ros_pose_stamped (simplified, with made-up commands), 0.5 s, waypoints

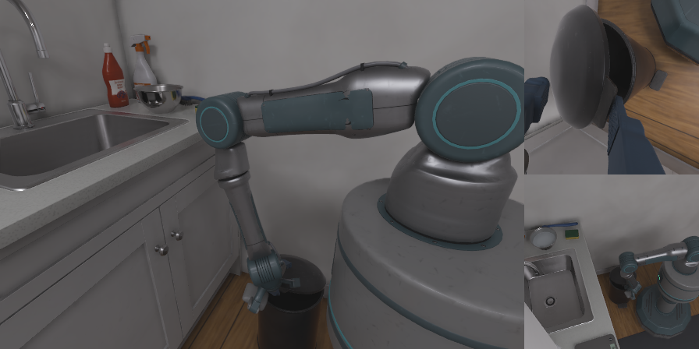R 397 -25 437, 24 -44 -86, -24 83 -50, 80. Camera -36 451 1163, 65 -62 -43, -69 -73 1
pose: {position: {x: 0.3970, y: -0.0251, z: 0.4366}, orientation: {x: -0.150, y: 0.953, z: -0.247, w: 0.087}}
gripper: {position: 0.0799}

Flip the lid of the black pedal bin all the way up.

pose: {position: {x: 0.4154, y: -0.0896, z: 0.5418}, orientation: {x: -0.152, y: 0.959, z: -0.216, w: 0.102}}
gripper: {position: 0.0252}
